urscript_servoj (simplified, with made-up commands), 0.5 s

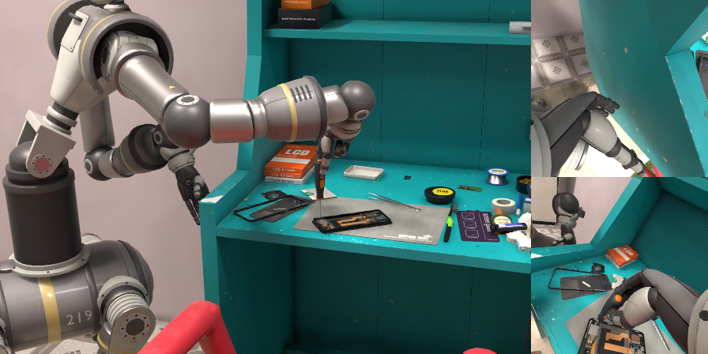R joints 17 79 23 86 120 -93 -67, 522 -483 872, -20 11 -97, 41 91 2, 14, tips 13 25 105, 21 52 106, 6 50 105, -9 37 47, -18 35 43. L joints 33 -1 -69 120 0 -85 133, 356 -233 727, -15 -90 -41, -48 -30 83, 81, tips 13 10 103, 18 -89 104, 3 -89 105, -11 -90 102, -24 -88 86. Torso joints 112. Camera -230 -1834 1407, 39 86 -34, 90 -43 -3
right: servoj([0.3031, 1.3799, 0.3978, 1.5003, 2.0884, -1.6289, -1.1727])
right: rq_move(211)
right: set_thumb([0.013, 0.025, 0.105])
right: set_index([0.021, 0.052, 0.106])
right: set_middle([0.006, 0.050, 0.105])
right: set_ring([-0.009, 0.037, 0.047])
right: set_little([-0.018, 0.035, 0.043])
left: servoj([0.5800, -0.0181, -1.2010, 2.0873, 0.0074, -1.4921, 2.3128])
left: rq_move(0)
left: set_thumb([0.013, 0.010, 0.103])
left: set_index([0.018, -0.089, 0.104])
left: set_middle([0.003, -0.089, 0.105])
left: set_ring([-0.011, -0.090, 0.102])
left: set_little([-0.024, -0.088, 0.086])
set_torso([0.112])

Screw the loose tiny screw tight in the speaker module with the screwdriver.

right: servoj([0.3025, 1.3782, 0.4115, 1.5030, 2.0858, -1.6402, -1.1634])
right: rq_move(255)
right: set_thumb([0.015, 0.036, 0.102])
right: set_index([0.018, 0.042, 0.102])
right: set_ring([-0.009, 0.037, 0.046])
left: servoj([0.5804, -0.0184, -1.2013, 2.0885, 0.0066, -1.4934, 2.3127])
